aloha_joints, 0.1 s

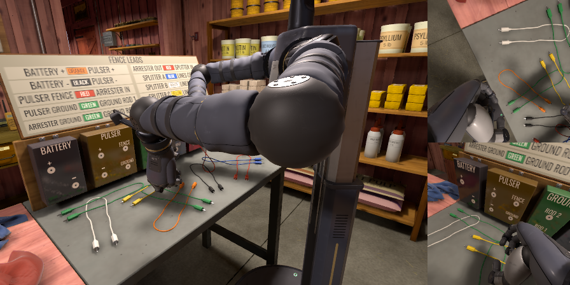R joints 84 22 -113 115 -151 80 -34, 503 -9 139, 20 37 -91, 88 -48 0, 17, tips 17 25 107, 17 70 107, 6 43 74, -10 40 66, -22 39 60. L joints 64 71 -76 118 -82 69 -71, 407 194 194, -26 -84 -48, -28 -41 87, 16, tips 17 -25 106, 17 -69 108, 6 -43 74, -10 -40 66, -21 -39 59. Torso joints 782. Base. Camera 256 782 471, 6 -95 -31, -100 -6 -2
[1.125, 1.231, -1.335, 2.052, -1.440, 1.196, -1.238, 0.17, 0.017, -0.025, 0.106, 0.017, -0.069, 0.108, 0.006, -0.043, 0.074, -0.010, -0.040, 0.066, -0.021, -0.039, 0.059, 1.462, 0.389, -1.965, 2.004, -2.627, 1.393, -0.597, 0.18, 0.017, 0.025, 0.107, 0.017, 0.070, 0.107, 0.006, 0.043, 0.074, -0.010, 0.040, 0.066, -0.022, 0.039, 0.060, 0.782, 0.000, 0.000, 0.000]

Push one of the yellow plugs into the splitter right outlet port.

[1.127, 1.227, -1.335, 2.051, -1.441, 1.198, -1.235, 0.17, 0.016, -0.025, 0.106, 0.017, -0.069, 0.108, 0.006, -0.043, 0.074, -0.010, -0.041, 0.065, -0.021, -0.039, 0.059, 1.461, 0.394, -1.966, 2.005, -2.630, 1.389, -0.597, 0.18, 0.016, 0.025, 0.106, 0.017, 0.070, 0.107, 0.006, 0.044, 0.074, -0.010, 0.040, 0.065, -0.021, 0.039, 0.060, 0.782, -0.001, 0.000, 0.048]
